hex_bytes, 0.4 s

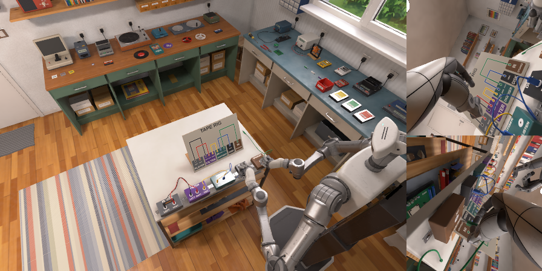R 398 1325 820, -42 35 84, -89 0 -45, 0, tips 19 45 121, 18 68 124, 7 49 68, -11 47 60. L 205 1227 669, -55 61 58, -12 62 -77, 14, tips 16 -29 122, 17 -73 124, 7 -47 80, -11 -44 71. Base. Camera 1408, -1 79 61, 100 2 0

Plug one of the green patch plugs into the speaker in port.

8308188507C57188A1FFF800800800800800800800800800800800800800800800800800800DC6800800800800800800800800800800800800800800800
